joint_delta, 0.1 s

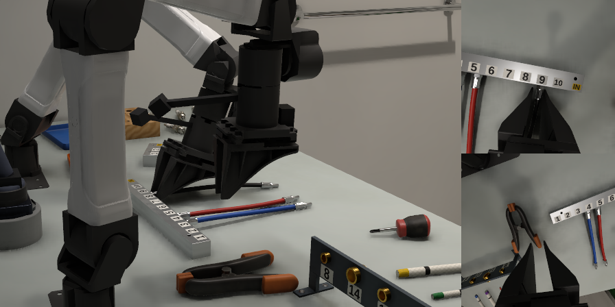R joints 19 0 105 76 90 23, 267 -208 920, -3 0 -100, 7 100 0, 21. L joints 36 31 95 69 73 40, 255 65 821, -38 -8 -92, -11 99 -4, 19. Camera -97 -1124 1278, 36 88 -30, 93 -37 2

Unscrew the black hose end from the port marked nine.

R500500500500500500501 L428417650335348396500
